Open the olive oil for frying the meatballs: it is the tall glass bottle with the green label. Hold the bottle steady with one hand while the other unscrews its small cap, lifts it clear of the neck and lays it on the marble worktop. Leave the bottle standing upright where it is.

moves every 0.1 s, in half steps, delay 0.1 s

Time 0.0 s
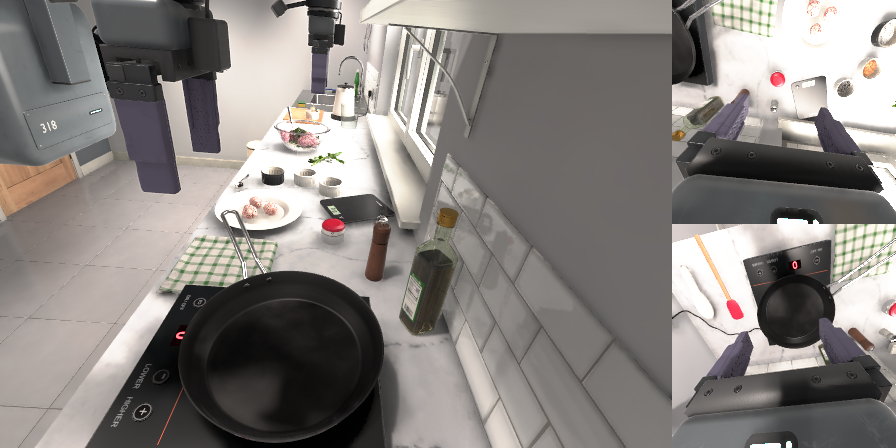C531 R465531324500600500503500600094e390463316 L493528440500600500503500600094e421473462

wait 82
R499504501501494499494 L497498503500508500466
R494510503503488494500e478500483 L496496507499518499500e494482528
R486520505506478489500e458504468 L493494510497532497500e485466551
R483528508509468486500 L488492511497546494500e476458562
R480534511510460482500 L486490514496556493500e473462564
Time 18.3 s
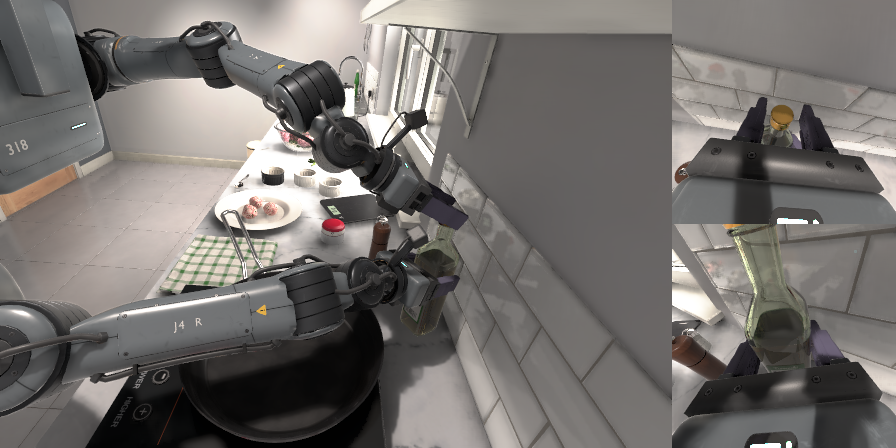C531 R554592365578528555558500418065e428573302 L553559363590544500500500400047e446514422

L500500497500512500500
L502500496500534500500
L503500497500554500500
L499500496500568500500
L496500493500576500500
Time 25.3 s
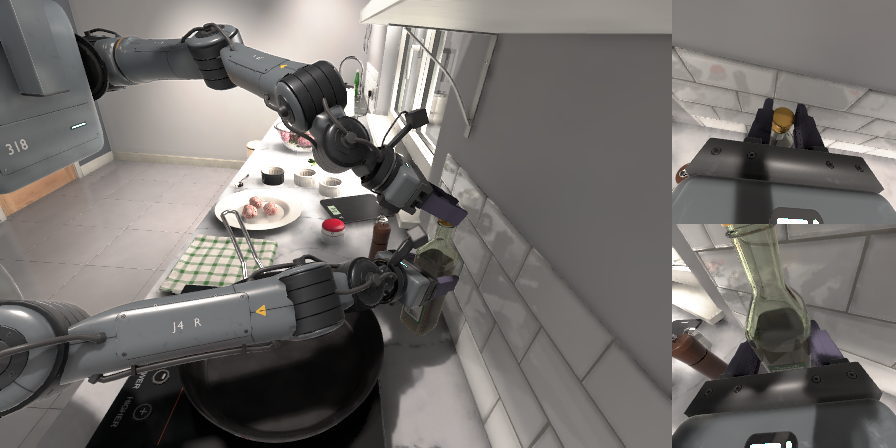C531 R553592365578529556558500419064e428573302 L553559363590543501501500400031e446515422

hold
hold
hold
hold
hold
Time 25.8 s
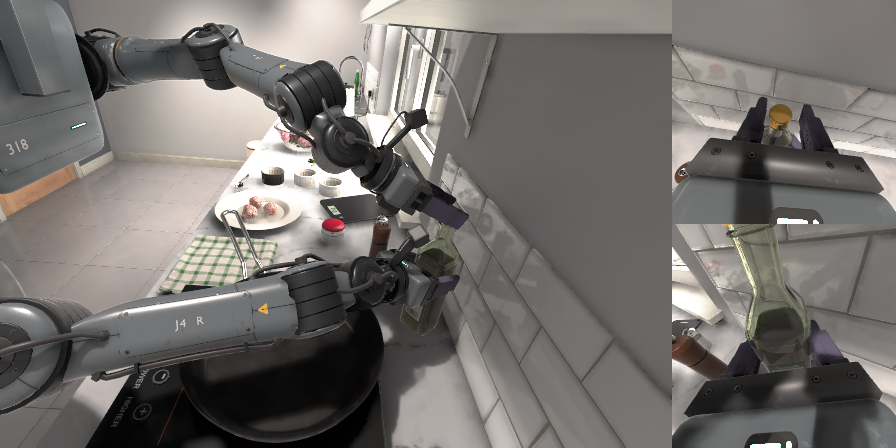C531 R554592366578529556558500419064e428573302 L553559362590544501501500400047e446515422

hold
L501500499500512500500e507484524
L500500497500532500500
L501500499500552500500
L499500496500566500500
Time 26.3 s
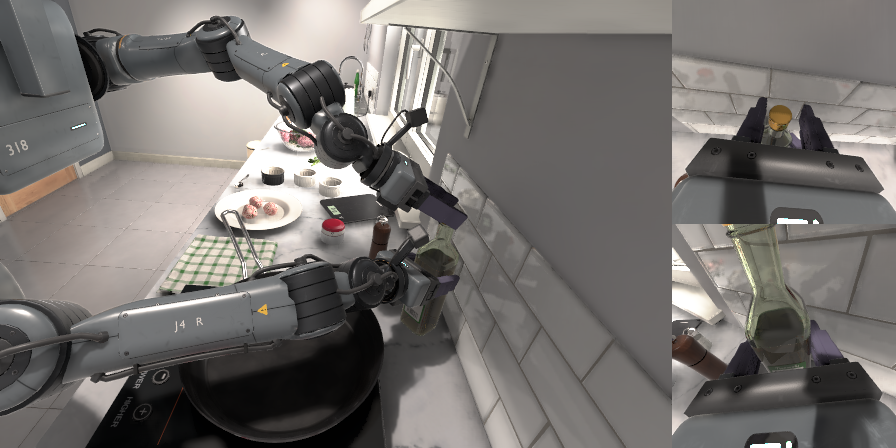C531 R554592366578529556558500419064e428573302 L553559362589544486485500401047e448511429

L496502493501576501500
L495500491499582501500
L495498491497582500500
L494500494499580499500
L493498496499570499500
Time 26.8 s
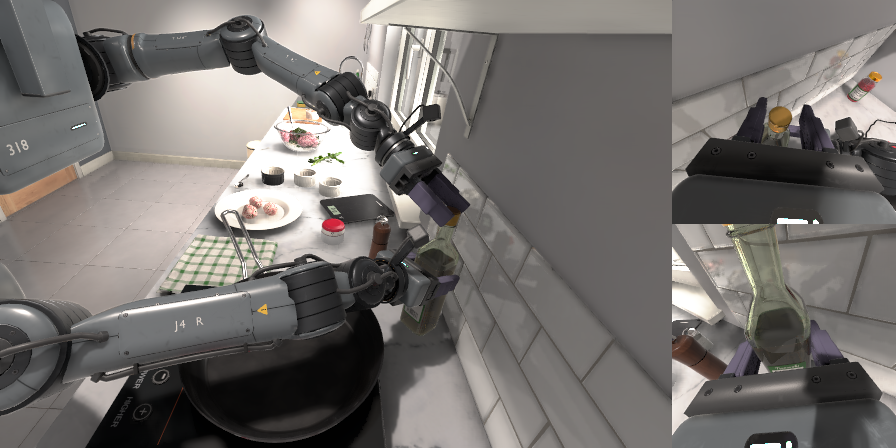C531 R554592366578529556558500419064e428573302 L552559360558544432424500435047e452510453

L494500497500554500500
L496500498500542500460
L496500498499526499460
L497500500499510499460
hold
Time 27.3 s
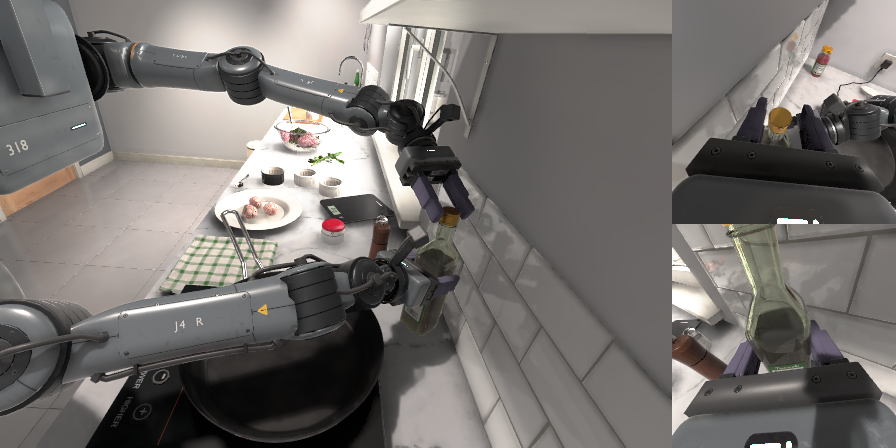C531 R554592366578529556558500419064e428573302 L550559360527544414405500470047e453525442

L500500500501500501460
L497502497501500501490
L499502499500498500490
L501502499499488501490
L501502499499474501500
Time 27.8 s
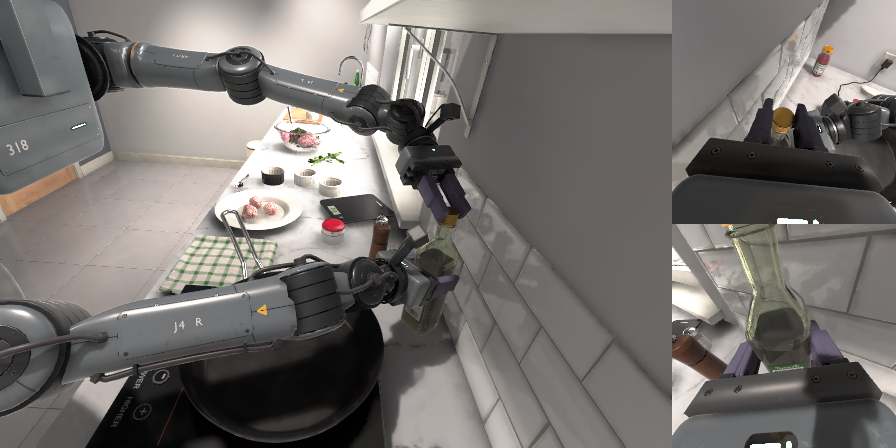C531 R554591365578529556558500419064e428573302 L551559360529544415405501468031e453525442

L500502500500462500500
L501502501501448501500
L503502503500434503500
L503502506500424503500
L503502506501420501500
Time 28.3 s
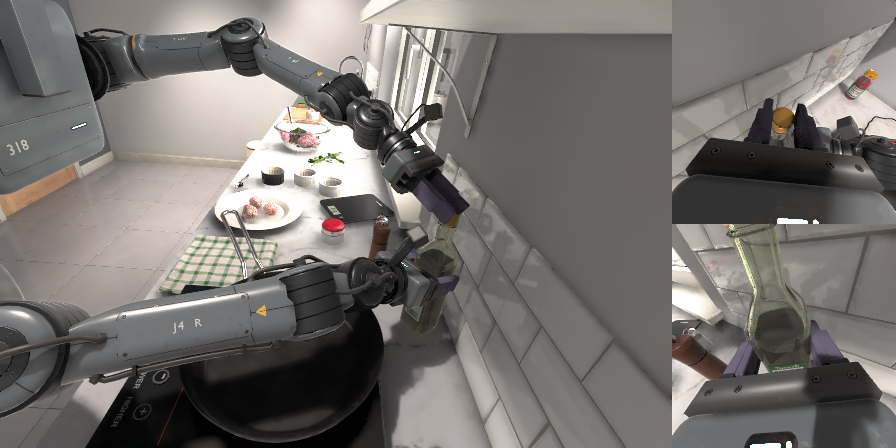C531 R554591365578528556558500419064e428573301 L552559361565544438431500428031e452511453

R504500502500500500500 L501498504500422500500
L500494506500426500500
L498492504500434500500
L497490503500446500500
L497496503500468500500
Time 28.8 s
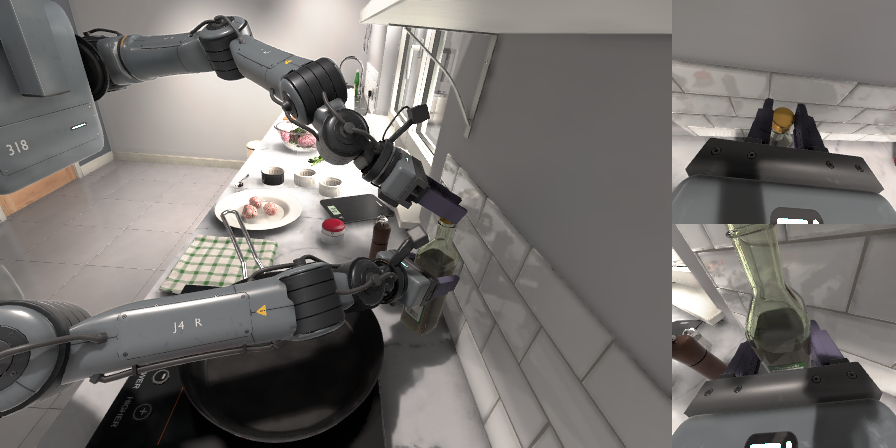C531 R554591365578528556558500419064e428573302 L553558362590544492492500400031e449511431

R501500501
hold
hold
L497492497
L499482499
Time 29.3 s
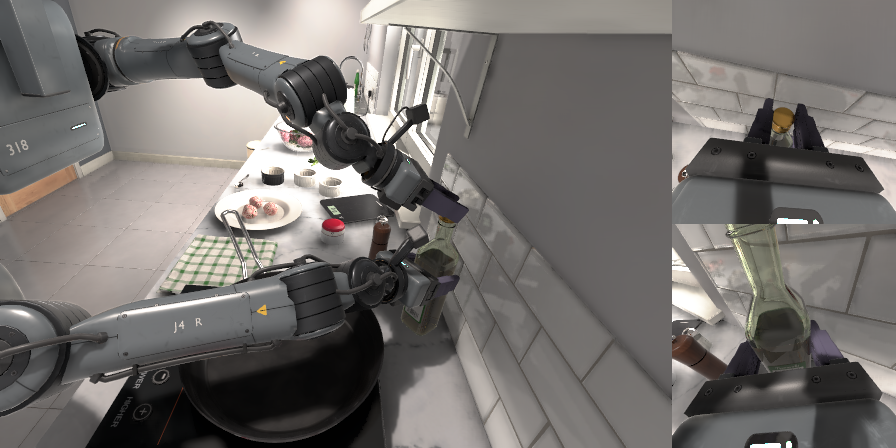C531 R554591365578528556558500419064e428573302 L553557363590543501501500400031e446514422

L499474499
L497472500
L490476501
L480480502500502500500
L470486501500508500500
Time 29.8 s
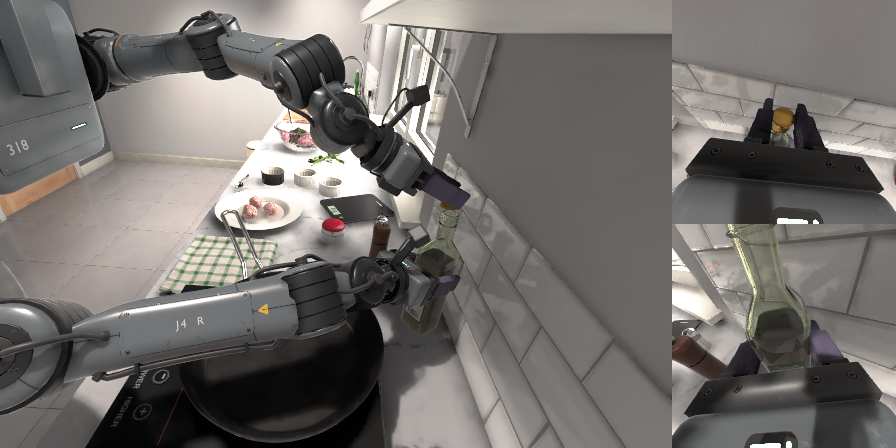C531 R554592366578529556558500419064e428573302 L551551362590544500500500400031e446511423

L463490499500512500500
L459494501500518500500
L456496498500524500500e508464567
L453498500501526501500e504466571
L449502499500528503500
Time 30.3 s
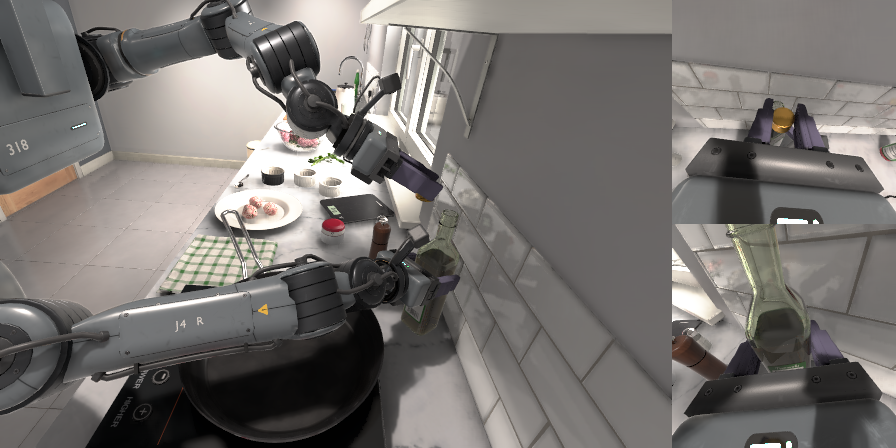C531 R554592366578529556558500419064e428573302 L540549362589543486484500401031e448502438

L442506500499534501500
L436510503500536500500
L425526508500534500500
L418540515500528500500
L426560524500516500500e497508555
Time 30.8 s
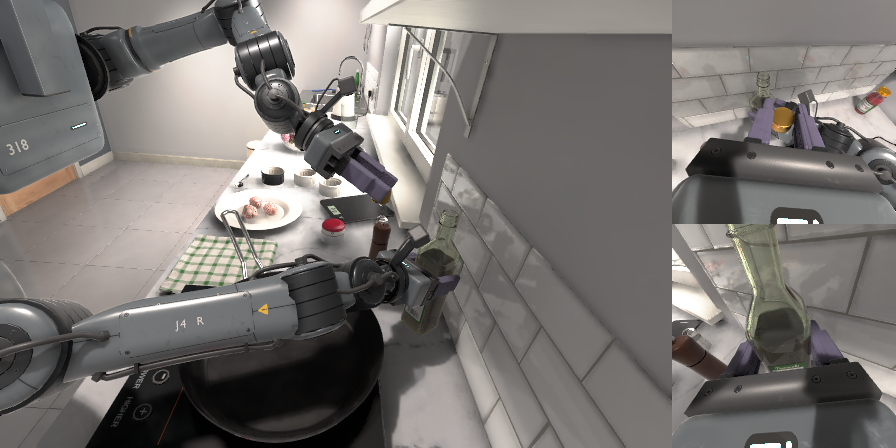C531 R554592366578529556558500419064e428573302 L522553363581544460455500410031e449498460

L443578530
L468592530
L489600532
L506600530e510544510
L516600529e510544502
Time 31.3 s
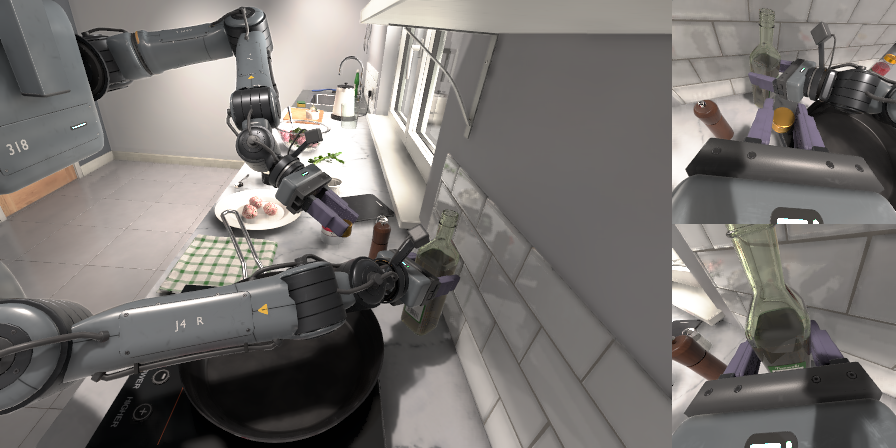C531 R554592366578529556558500419064e428573302 L511576371579544457452500413031e450506470

L522600526e510554499
L525600526e507574513
L524600525e504598521
Re500502497 L519598523e498604521
L508588517e494580511
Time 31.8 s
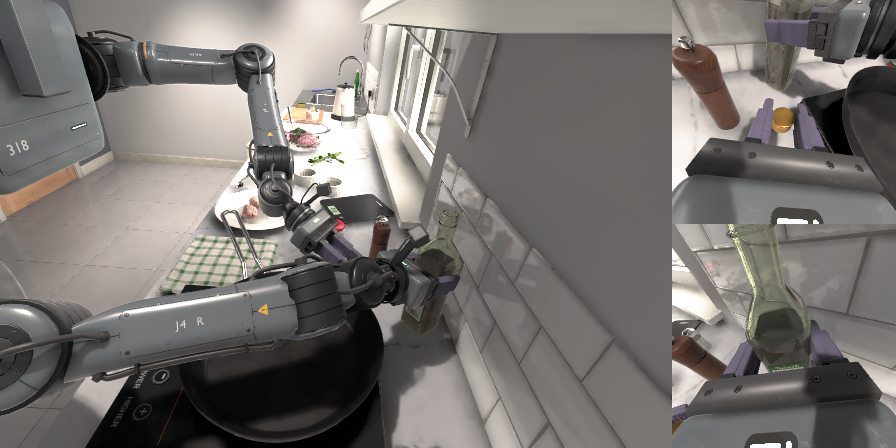C531 R554592366578529556558500419064e428573302 L517604379579544457452500412031e452524472

L501568513e493558504
L497548508e493544504
L494532506e494530506
L494518503
L497510503
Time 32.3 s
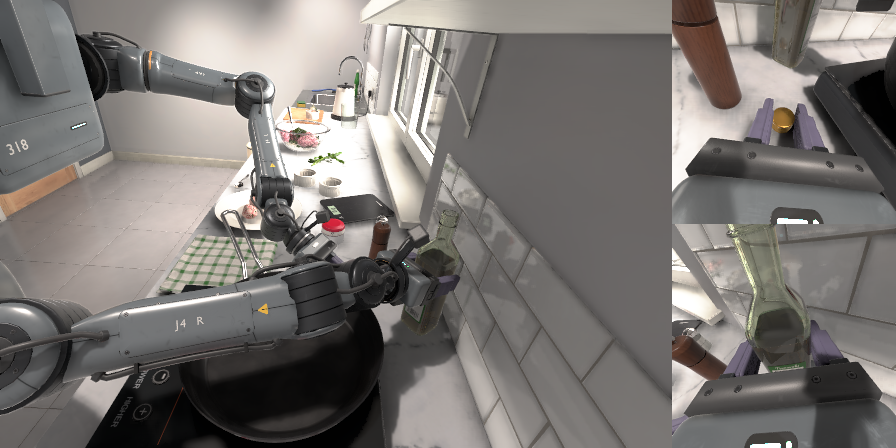C531 R554592366578529556558500419064e428573302 L517619381579544456451500413031e450540474

hold
hold
hold
R500500500500500500525 L499500499500500500518
hold
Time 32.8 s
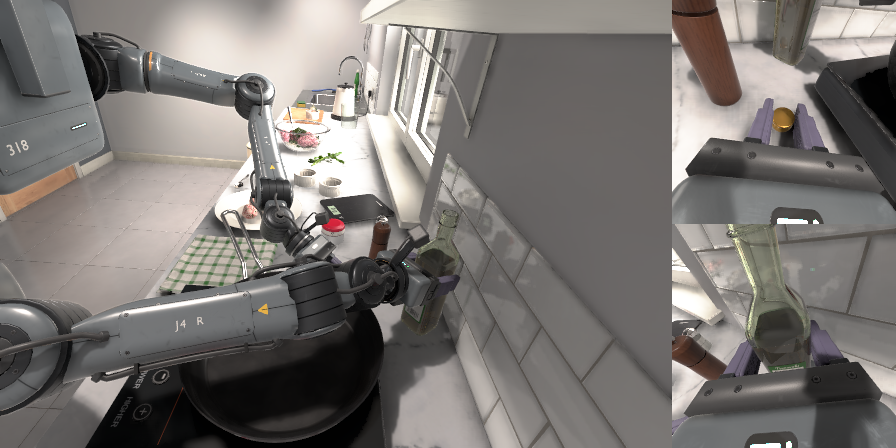C531 R554592366578529556558500419064e428573302 L517620382579544457452500413031e450541474

hold
hold
hold
hold
hold
